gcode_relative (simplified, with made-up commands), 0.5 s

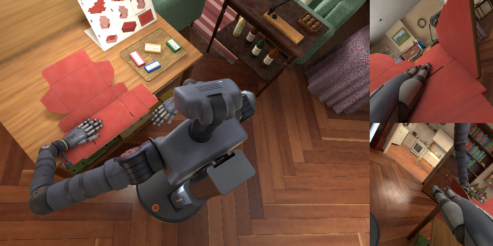R 292 -62 766, -10 37 -93, -25 89 38, 29, tips 56 104 74, 26 143 96, 4 154 102, -18 145 98, -40 123 85. L 400 334 725, 11 -44 -89, -21 87 -45, 29, tips 54 -104 74, 27 -144 97, 4 -153 102, -18 -145 98, -40 -123 85. Base. Camera -81 271 1917, 24 -32 -91, -52 -84 16

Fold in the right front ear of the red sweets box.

T1 G91 G1 X52.2 Y10.9 Z-0.9 A-0.3 B0.2 C-3.6 S29.3
T1 M100 (little) 0.2 -1.2 0.2
T2 G91 G1 X0.0 Y0.0 Z0.0 A0.0 B0.0 C0.0 S26.4
T2 M100 (thumb) 1.3 0.7 -0.6
T2 M100 (index) 0.1 -1.0 -1.2
T2 M100 (middle) -1.1 -0.2 0.1
